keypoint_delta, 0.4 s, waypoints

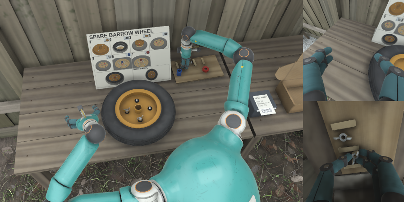R 196 1216 1046, -1 100 0, 10 1 -100, 12, tips 0 -12 146, 12 21 147, -12 12 147. L -291 1046 613, -43 58 69, 85 1 52, 105, tips 0 62 145, 12 -60 147, -12 -60 147. Base. Camera 1246, 1 84 55, 100 -1 0

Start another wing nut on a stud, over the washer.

R500494500501499488499499511t500508496i500493498m500492496 L500500500t500500500i500499500m500500500 B500500500
